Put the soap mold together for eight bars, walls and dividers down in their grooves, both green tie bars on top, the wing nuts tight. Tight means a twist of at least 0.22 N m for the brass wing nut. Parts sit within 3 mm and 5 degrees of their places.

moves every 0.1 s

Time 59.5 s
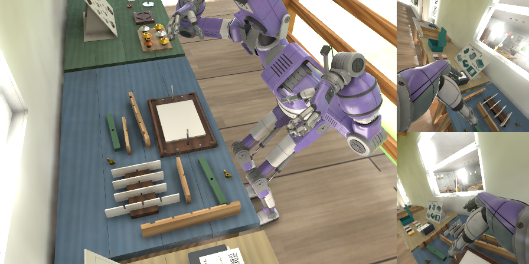C543 R490644533525559423419469450096t515488623i521606624m504606625r487607622e486682630 L564653435418557505503496600096t515512623i521394624m504394625r487393622e638692450

hold
R500497500 L500498500
R501491500e501491501 L501491500e496494496
R501483500e503482502 L501483500e493487495
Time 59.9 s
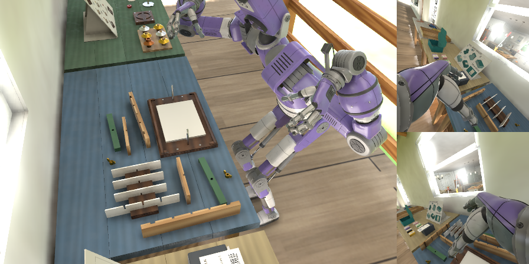C543 R491641533525559423419469450096t515488623i521606624m504606625r487607622e486680630 L564651435418557505503496600096t515512623i521394624m504394625r487393622e637691449

R501476501500500501500e504475502 L501476500500500501500e492480493
R501471501e502472500 L501471501e490475490
R501472500e502473500 L500473501e491475491
R500475500e503475501 L500476500e493477494
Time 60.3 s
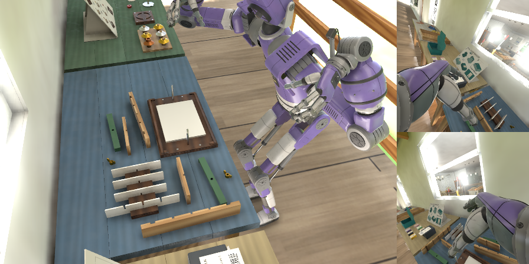C543 R491630533524559423420468450096t515488623i521606624m504606625r487607622e488669630 L564640436418557505503496600096t515512623i521394624m504394625r487393622e633681445

R500477500e505477502 L500477500e495479496
R500477500e506477502 L500477500e494478495
R500478500e506476503 L500477500e493479495
R499482500e508480505 L499481499e494482497
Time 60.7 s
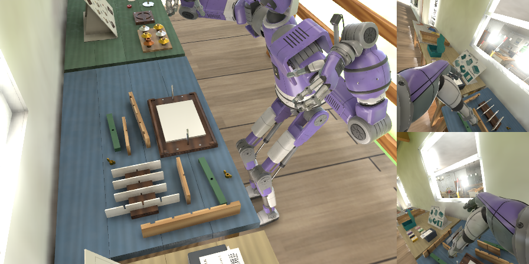C543 R491621533524559423420468450096t515488623i521606624m504606625r487607622e490659631 L564631435418557505503496600096t515512623i521394624m504394625r487393622e631672443

R498491499e509487506 L498490499500500499500e495490499
R497499499500500499500 L498498500e494497499
hold
hold
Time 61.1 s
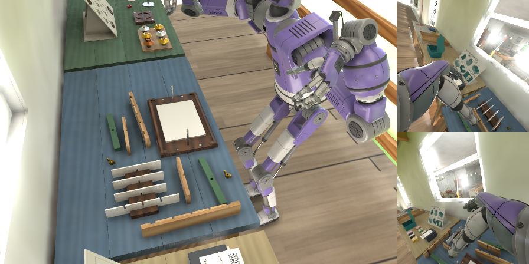C543 R490620532525559423419469450096t515488623i521606624m504606625r487607622e492656632 L563629435418558505503496600096t515512623i521394624m504394625r487393622e629670443

hold
hold
B500501500
B501505501
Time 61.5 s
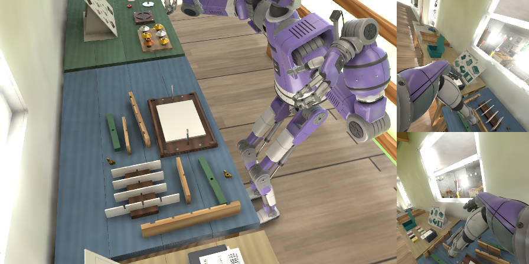C543 R490619532525559423419469450096t515488623i521606624m504606625r487607622e492656632 L564629435418557505503496600096t515512623i521394624m504394625r487393622e629670443

B503512503
B505519505
B507526507
B508531508
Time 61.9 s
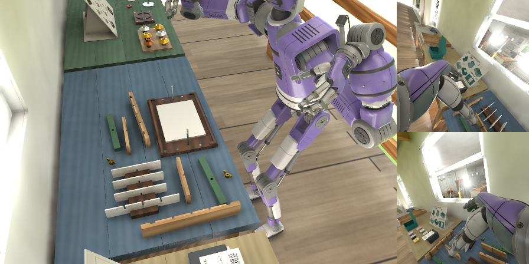C543 R491619522526559423420469449096t515488623i521606624m504606625r487607622e491656624 L566628426418557503502496600096t515512623i521394624m504394625r487393622e631670436

B508534509
B508535509
B509535509
B509534509
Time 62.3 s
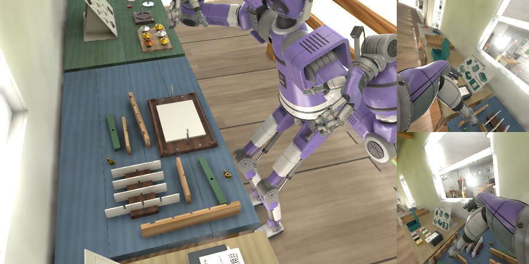C543 R494619504528559424421469447096t515488623i521606624m504606625r487607622e491656606 L571628410418557501499496600096t515512623i521394624m504394625r487393622e635670422

B508530508
B506525506
B504519505
B503512503
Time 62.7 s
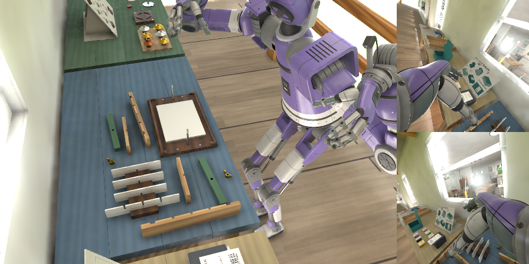C543 R495619493529559425422469445096t515488623i521606624m504606625r487607622e491656593 L574629400418557500498496600096t515512623i521394624m504394625r487393622e639670412

hold
hold
hold
hold
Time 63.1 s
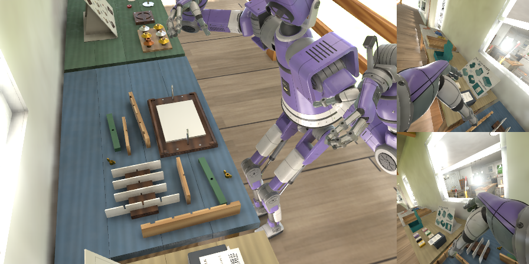C543 R495619492530559425422469445096t515488623i521606624m504606625r487607622e491656592 L574628400418557500497496600096t515512623i521394624m504394625r487393622e639670411

hold
hold
hold
hold
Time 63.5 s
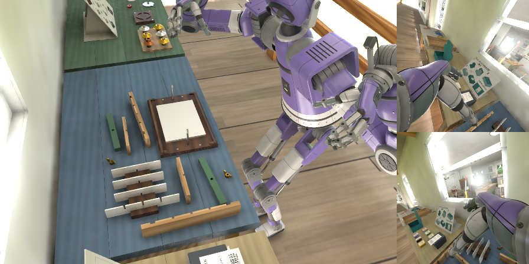C543 R495619492530559425422469445096t515488623i521606624m504606625r487607622e491656592 L575629399418557500497496600096t515512623i521394624m504394625r487393622e639670411

hold
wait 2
L499500500
L498501499501500500500
L496502499502500500500
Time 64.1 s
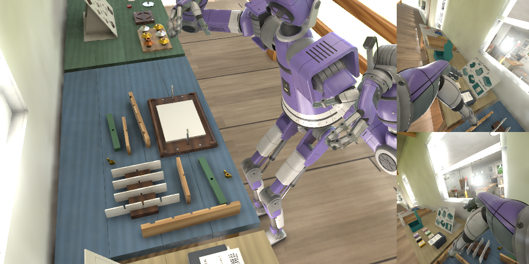C543 R496619492530559425422469445096t515488623i521606624m504606625r487607622e491656592 L574629399418557501497495600096t515512623i521394624m504394625r487393622e639670411

L494503498503501501500e495503498
L492504497503501501500e493504497
L491506497504501501500e493504498
L489506497504501500500e493503497
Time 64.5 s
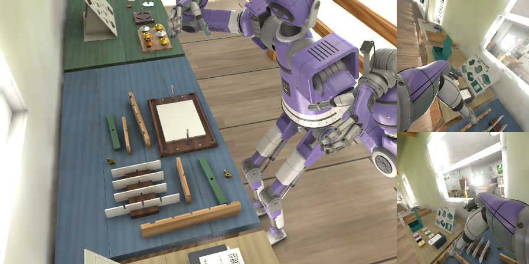C543 R496619492530559425422469445096t515488623i521606624m504606625r487607622e491656592 L571631398417556505499490600096t515512623i521394624m504394625r487393622e637671410

L488507497505501501500e492503498
L486508497506501501500e491504497
L484509497506502500500e489504496
L481509497506502500500e488504496
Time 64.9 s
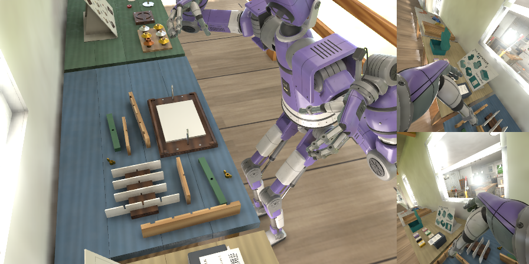C543 R496619492530559425422469445096t515488623i521606624m504606625r487607622e491656592 L564634397417555511501482598096t515512623i521394624m504394625r487393622e633672408

L479510498507502500500e487504496
L477511498508502500500e485505495
L476512499508502500500e485505495
L474512500507502500500e484504495
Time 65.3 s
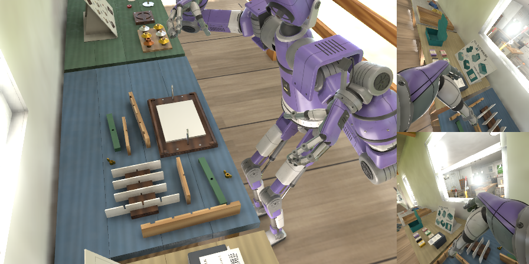C543 R495619492530559425422469445096t515488623i521606624m504606625r487607622e491656592 L554639397418553520504471596096t515512623i521394624m504394625r487393622e627674406

L472513502507502499500e483503495
L470513504507502498500e481502494
L470513505507502498500e481502495
L468514506507503498500e480502496
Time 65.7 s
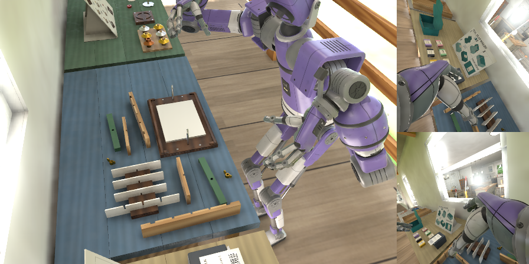C543 R496619492529559425422469445096t515488623i521606624m504606625r487607622e491656592 L542644398420553528507461592096t515512623i521394624m504394625r487393622e620675404

L467515508506503497500e479501495
L467515510505502497500e479500495
L467516511505502496500e479499496
L467516512504502496500e478497496
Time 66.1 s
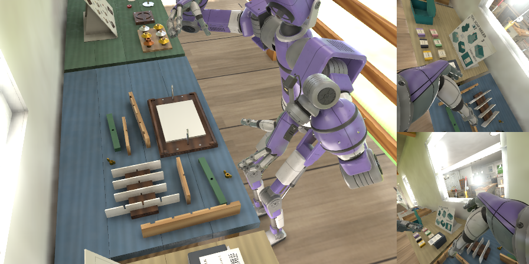C543 R496619492530559425422469445096t515488623i521606624m504606625r487607622e491656592 L530650402423554535508454589096t515512623i521394624m504394625r487393622e611674402

L468516513503502495500e478496496
L469517515502501495500e478495496
L471516515502501495500
L471519516501501494500
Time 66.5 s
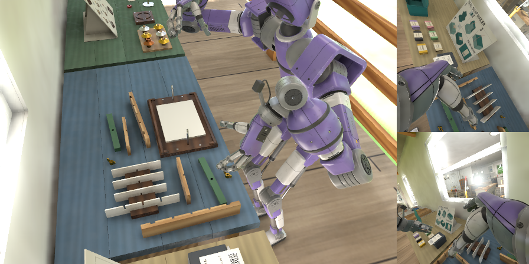C543 R495619492530559425422469445096t515488623i521606624m504606625r487607622e491656592 L515658408429559539505450586096t515512623i521394624m504394625r487393622e602672400

L473518515499500494500e480491497
L474519515498500494500e482488497
L478519513498500494500e484488498
L480520512497499494500e484488498
